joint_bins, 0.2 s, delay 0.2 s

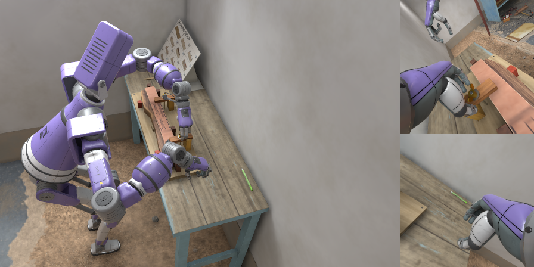R joints 123 94 -79 124 77 -68 33, 452 -371 972, 1 0 -100, 100 -1 1, 44, tips 15 17 124, 24 76 125, 6 76 125, -10 40 66. L joints 124 25 -93 94 110 -54 -33, 484 -66 911, 1 -2 -100, 8 100 -1, 43, tips 15 -15 124, 24 -80 123, 6 -68 125, -10 -41 64. Torso joints 345. Base. Camera 110 -1161 2107, 28 64 -72, 94 -32 7

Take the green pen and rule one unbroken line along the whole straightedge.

128 128 128 128 128 128 128 117 128 128 128 128 128 128 128 128 128 128 128 128 130 129 126 129 124 132 139 108 128 128 128 128 129 128 128 127 128 128 128 128 128 128 128 128
